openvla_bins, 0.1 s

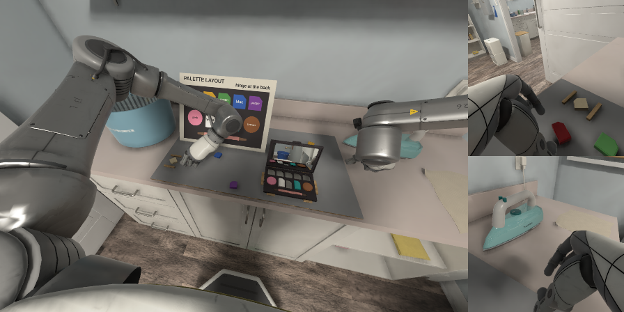R 442 23 559, 1 28 96, 100 2 -2, 10, tips 17 32 123, 19 70 124, 7 47 80, -11 43 71. L -167 13 641, -35 41 84, 62 -57 54, 28, tips 15 -20 122, 17 -81 124, 7 -47 80, -11 -43 71. Base. Head 11 47. Camera 524, 0 -68 -73

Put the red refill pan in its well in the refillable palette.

128 128 128 128 128 128 25 128 128 128 128 128 128 128 128 128 128 128 128 128 128 128 128 126 125 70 128 128 128 128 128 128 128 128 128 128 128 128 128 128 128 128 128
